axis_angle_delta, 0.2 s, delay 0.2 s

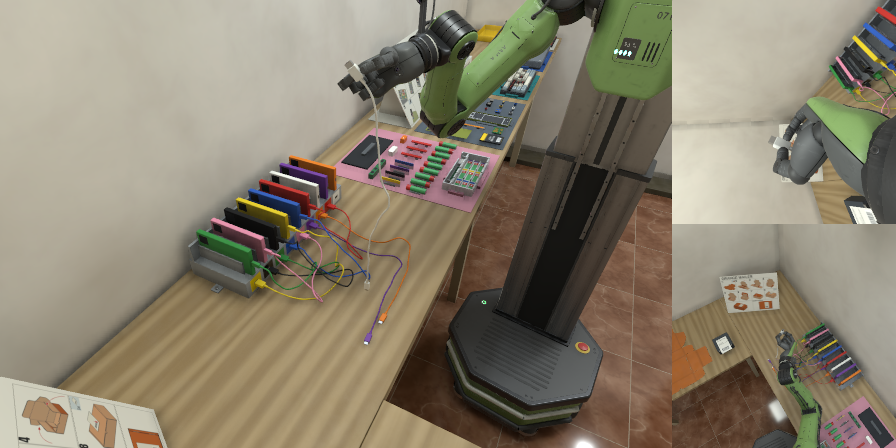R 621 -332 544, 98 15 16, 21 -78 -58, 4, tips 18 33 107, 18 59 108, 7 45 63, -10 43 56. Base. Camera 1173 46 789, -62 -47 -63, -59 80 -2

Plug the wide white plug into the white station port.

position: -4.4 0.2 -6.7; rotation: 0.47 0.82 -0.33 10.2; gripper: 0.0; thumb: 0.0 0.8 -0.3; index: 0.2 -1.1 -0.7; middle: 0.0 0.0 0.0; ring: 0.0 0.0 0.0
